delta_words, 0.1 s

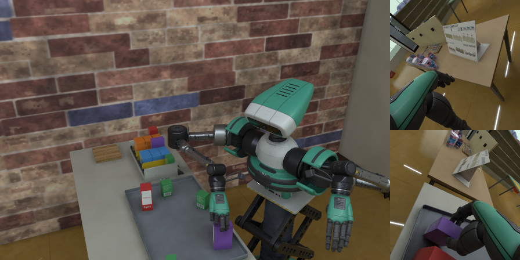R 106 973 1113, 0 100 0, 8 0 -100, 26, tips 15 24 124, 24 65 126, 6 66 125, -10 40 63, -21 39 57. L 439 828 900, 2 100 0, 31 0 95, 96, tips 15 12 123, 21 -106 124, 4 -106 125, -13 -107 122, -28 -104 102. Base. Camera 1914, 0 44 90, 100 0 0

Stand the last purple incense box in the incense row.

R left 3 up 19 away 1 cw 1 close 15t502518495i499490498m500492497r500500498l501501499 L right 0 B500500500
